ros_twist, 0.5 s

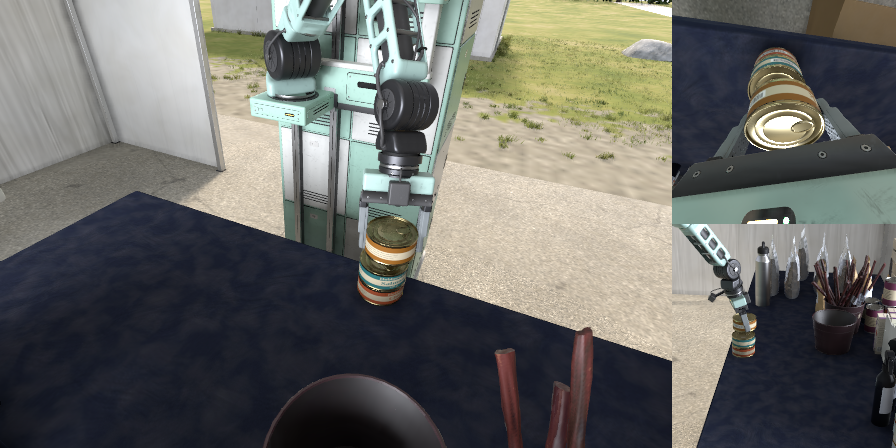R 613 293 121, 26 10 -96, -34 94 0, 86. Camera 1093 390 491, -76 -32 -57, -41 91 4

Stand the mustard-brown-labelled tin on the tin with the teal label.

twist: {linear: {x: -0.005, y: -0.007, z: -0.016}, angular: {x: 0.00, y: -0.01, z: 0.00}}
gripper: {position: 0.075}
